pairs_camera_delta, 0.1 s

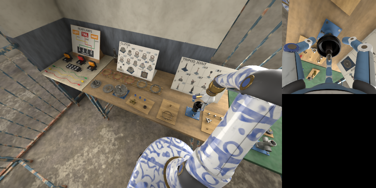R 423 79 740, 0 58 81, 40 -75 53, 79, tips 0 -48 147, 41 24 147, -41 24 146. Base. Camera 1583, 0 -59 -81

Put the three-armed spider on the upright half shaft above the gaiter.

position x=-1 y=-18 z=-27 rotation rx=+0.5 ry=+0.4 rz=-0.3 grip=-13 thumb thumb_x=+0 thumb_y=+8 thumb_z=-6 index index_x=-7 index_y=-4 index_z=-6 middle middle_x=+7 middle_y=-4 middle_z=-5 | base forward=+0 left=+0 turn_left=+0.0
